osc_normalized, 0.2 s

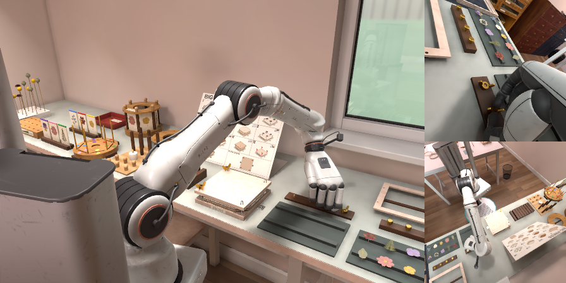R 566 -407 6, 0 0 -100, -89 -45 0, 2, tips 24 48 154, 26 81 156, 9 61 102, -14 57 91, -30 56 82. Base. Camera -449 -326 664, 88 27 -39, 29 -96 -2

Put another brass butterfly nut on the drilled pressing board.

[0.002, 0.002, 0.056, 0.000, 0.000, 0.000, 1.00, 0.001, 0.008, -0.005, 0.003, -0.010, 0.000, 0.000, 0.004, -0.019, 0.000, -0.001, -0.016, 0.001, 0.004, -0.016, 0.000, 0.000, 0.000]
